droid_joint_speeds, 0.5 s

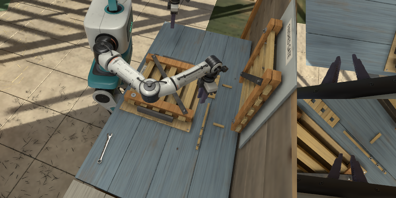R joints 86 43 -77 75 84 -98 12, 556 -302 115, 1 0 -100, 33 -94 0, 26. L joints 81 71 -71 117 92 -101 46, 391 330 130, 0 0 -100, 0 -100 0, 38. Torso joints 359. Base. Camera 324 -980 1023, -5 58 -81, 100 8 0

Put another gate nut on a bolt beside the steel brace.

[-0.01, 0.24, 0.03, -0.15, -0.01, 0.01, -1.55, 0.80, 0.00, 0.00, 0.00, 0.00, 0.00, 0.00, 0.00, 0.70, 0.000, 0.000, 0.000, 0.000]
